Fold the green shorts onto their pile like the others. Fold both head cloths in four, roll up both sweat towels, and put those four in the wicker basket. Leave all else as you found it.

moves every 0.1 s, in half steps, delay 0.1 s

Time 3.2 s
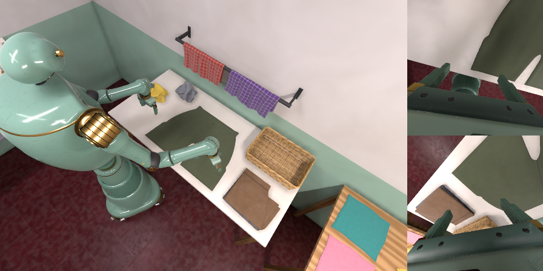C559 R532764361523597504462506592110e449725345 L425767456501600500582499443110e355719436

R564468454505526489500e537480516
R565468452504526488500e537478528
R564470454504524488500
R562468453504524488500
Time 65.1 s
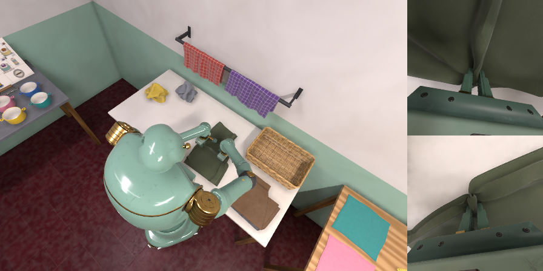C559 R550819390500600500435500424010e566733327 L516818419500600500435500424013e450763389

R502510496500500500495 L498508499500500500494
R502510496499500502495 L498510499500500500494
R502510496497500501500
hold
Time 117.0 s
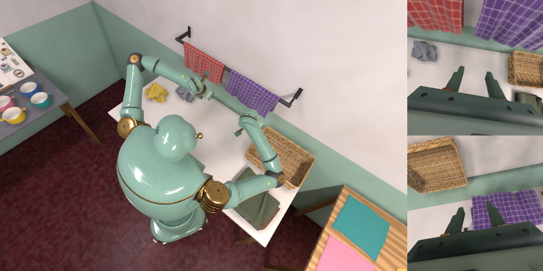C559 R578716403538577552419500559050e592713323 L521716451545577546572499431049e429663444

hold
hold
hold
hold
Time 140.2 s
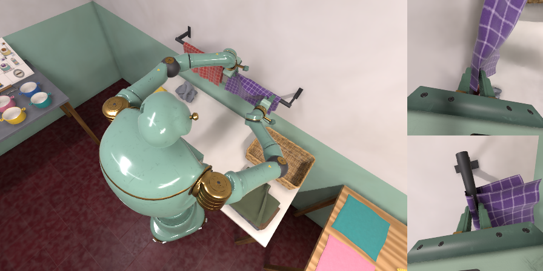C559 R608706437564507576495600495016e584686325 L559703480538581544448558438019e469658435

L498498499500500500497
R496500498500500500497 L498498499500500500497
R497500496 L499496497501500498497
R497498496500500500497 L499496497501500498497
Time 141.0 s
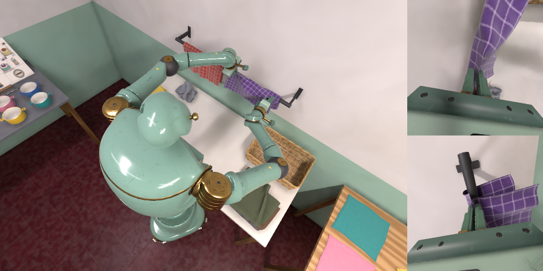C559 R607705435564506576496600495003e584687324 L559701479538581545448559438006e468657436

R500504500 L500502500499500502497
R500502500 L500500500
R500502500499500502506 L500498500
R500500500 L498498499500500500506
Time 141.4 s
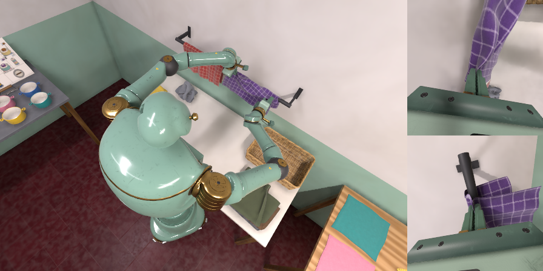C559 R606706435564506576496600495002e584687323 L558701479538581545448559438002e467657436

R499500497 L498496499
L498496499e499490502
R498498499 L498496499
R496498498 L499494497
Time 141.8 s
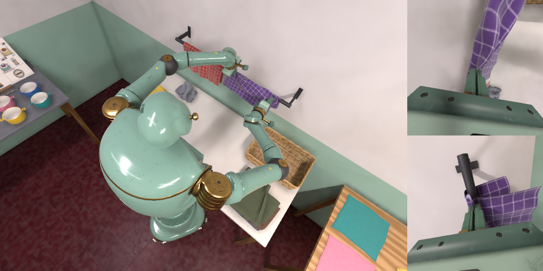C559 R606706434564507576496600495002e585687323 L558701479538581545448558438002e467656436

R496498496 L497496496
R496498494 L497494496
R495498493 L496492496
R493498492 L494490495
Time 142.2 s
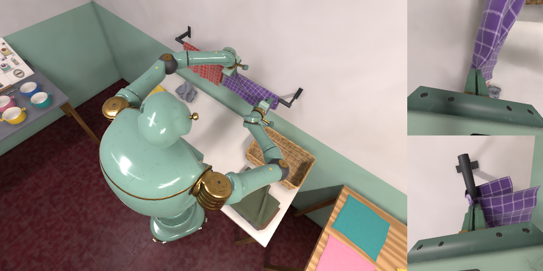C559 R605706434564507576496600495002e585687322 L558699478538581545448559438002e466655436

R491498491 L494490495
R491498491 L496490494
R494498490 L496490494
R496500494
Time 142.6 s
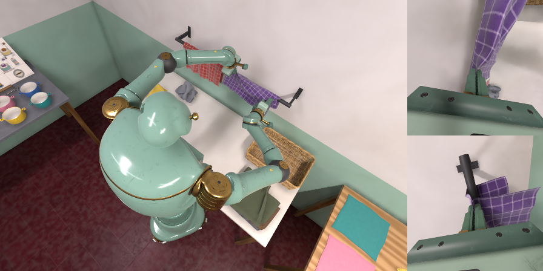C559 R604706432564507576496600495002e585688320 L557698477538581545448559438002e465654437

hold
hold
hold
R498498499
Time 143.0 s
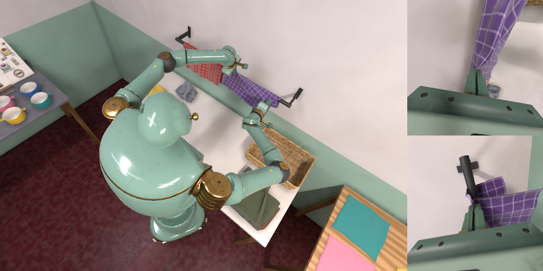C559 R603706431564507576496600495002e585688320 L557697477538581545448558438002e465654437

hold
hold
L498498499
hold
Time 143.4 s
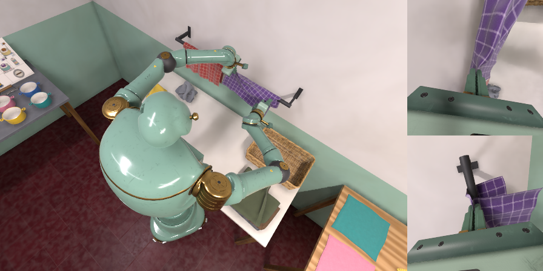C559 R603706431564507576496600495002e585688320 L557697477538581545448558438002e465654437

hold
R498496499497500501490 L498498499501500498490
R498494499 L497496496503500499500
R499490497496500503500 L496496496504500497500
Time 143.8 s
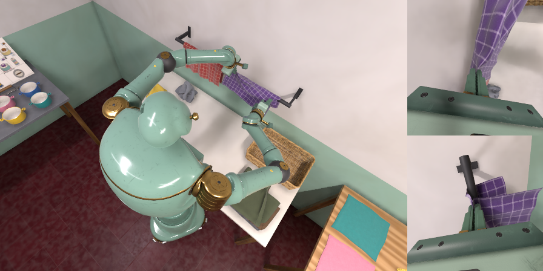C559 R603705431564508576495600494002e585687320 L557697477538581545448559438002e464654437

R499484497495500506500 L496494496505500494500
R499478497492500507500 L495492493508500493500
R497476496489500508500 L491490491510500494500
R496478496488500510500e509468500 L489488490511500492500
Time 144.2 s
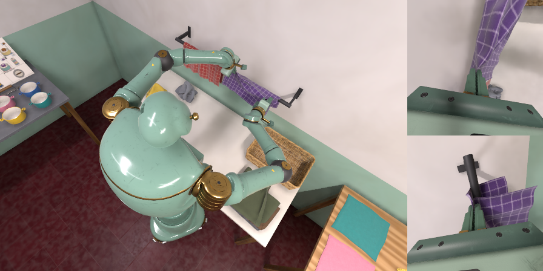C559 R603702431564514576491599489002e587683320 L556696476541577549451564441002e460652440

R496478496488500510500 L490488488511500492500
R496476494488500510500 L488488487509500491500
R495476493488500510500 L487488487509500491500
R491480491488500510500 L488490485511500492500
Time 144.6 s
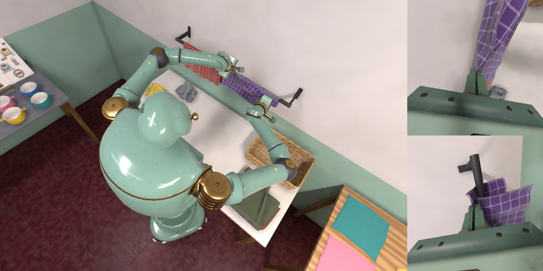C559 R602697430562526574484597480002e589677320 L553693473546570555456572446002e454651442

R492482489488500510500 L488490485511500492500
R494482490488500510500 L485488486511500492500
R494482490488502510500 L485488486511500492500
R490484488487502512500 L484488483511500492500e479490505
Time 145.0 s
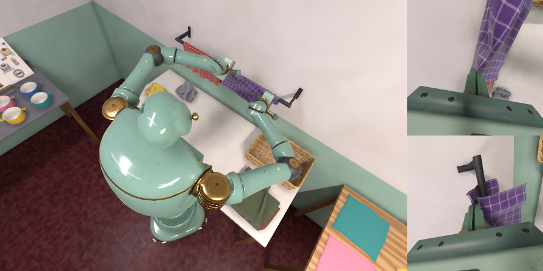C559 R601693428560537571477593472002e589672320 L550691470550562560460579453002e450650444

R488486487487500512500 L485488481509500491500
R491486487488500510500 L483488480508500493500
R491488487488500510500 L482490482504500496500
R489486486489500508500 L481490479
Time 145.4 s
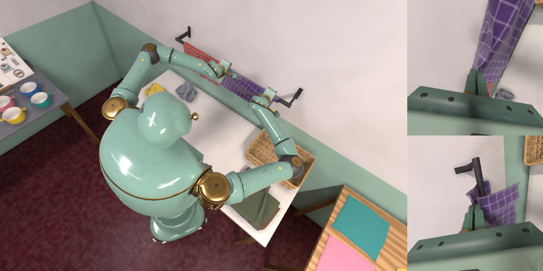C559 R599690425557548567469588463002e590667319 L547688466554554564465584458002e446649445

R487488482492500507500 L478488478
R484488478496500504500 L475488474499500502500
R480488474496500503500 L476490472498500504500
R478488469496500503500 L476490472496500503500
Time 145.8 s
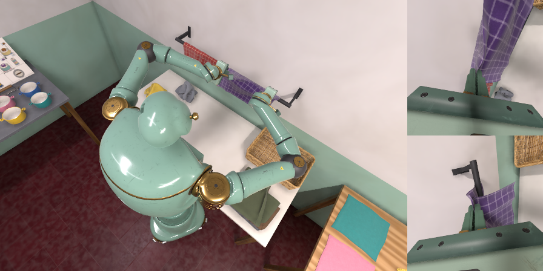C559 R596688421554554565466584459002e591665317 L542686461554555564465584458002e442647445

R475490465496500503500 L473490473496500503500
R473492464 L473494473
R473492464496500503500 L475496474498500504500
R473496464 L475500474496500503500
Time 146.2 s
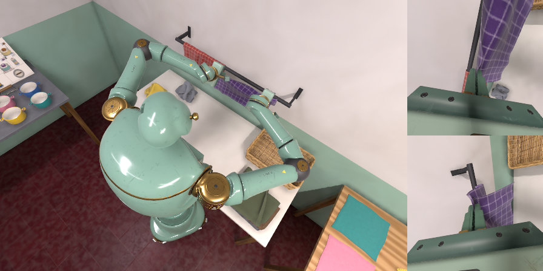C559 R591686414553555564465583457002e592664314 L537685455553557563463582456002e439645446

R474500467496502503500 L475502474496498503500
R475504469496502504500e503490490 L476506477496498503500
R477508470496500504500e502488487 L476510477496500504500e492488498
R477512470496500504500 L476510477
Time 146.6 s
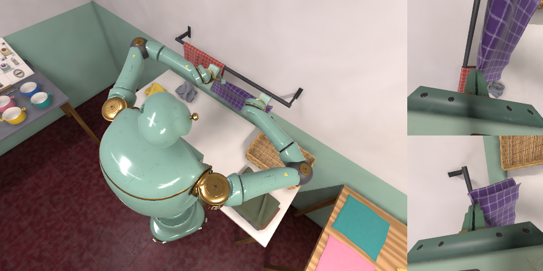C559 R584686406552559562462581455002e593661310 L531686449552560561462580454002e436643446

R475514469494500504500 L477512475496500503500
R477518470 L476518477496500504500
R478518473496500503500 L477518479
R480518477496500504500 L480516483496498503500
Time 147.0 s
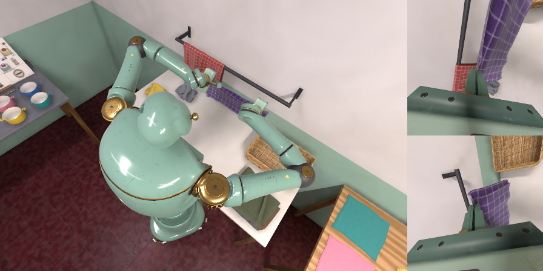C559 R579690400550562560461579453002e593662307 L526689444551563559460578452002e435642446

R485516481 L483514485496498503500
R490512488 L488510489
R495506493497500501500 L494506495499500502500
R497502496 L496502498
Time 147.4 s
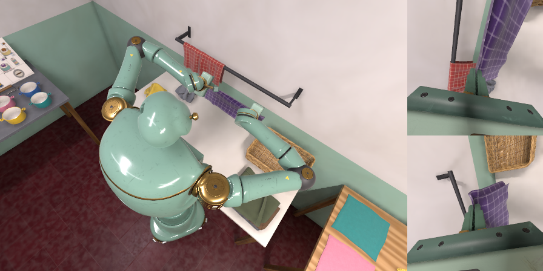C559 R576693396549564559459577451002e593662307 L523692441550564558459577451002e434643446

hold
hold
hold
hold
